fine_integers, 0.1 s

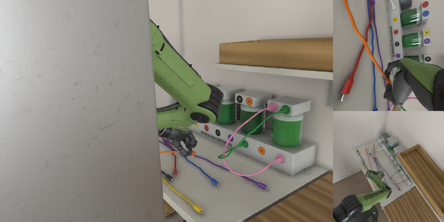R 183 -546 69, -67 -15 -73, 24 -97 -2, 0, tips 17 36 105, 28 56 108, 6 45 62, -10 44 55. Base. Camera -420 98 508, 73 -63 -28, -67 -74 -6
18273,-54565,6893,28321,3555,-11293,0,1655,3571,10531,2765,5592,10816,640,4525,6217,-991,4386,5507,0,0,0

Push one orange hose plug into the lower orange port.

19965,-54535,9369,27240,6593,-11090,0,1938,4636,9987,2063,4487,10015,642,4526,6239,-988,4314,5463,-5,0,0
